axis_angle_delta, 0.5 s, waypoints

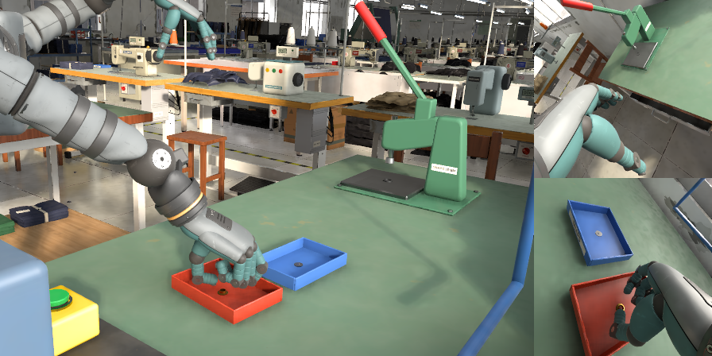R 399 -459 9, 1 9 -100, 94 -34 -2, 15, tips 17 26 106, 17 68 108, 6 43 74, -10 40 66, -21 39 59. L 446 69 316, 0 0 -100, -100 0 0, 96, tips 15 12 123, 21 -106 124, 4 -106 125, -13 -107 122, -28 -104 102. Camera 202 -1131 380, 34 90 -27, 94 -34 4

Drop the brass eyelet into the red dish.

right position: -1.0 1.2 6.3; gripper: 1.6; thumb: 0.0 0.0 0.0; index: 0.0 0.0 0.0; middle: 0.0 0.0 0.0; ring: 0.0 0.0 0.0; little: 0.0 0.0 -0.1
left position: 0.0 0.0 0.0; rotation: -0.50 -0.87 0.00 0.1
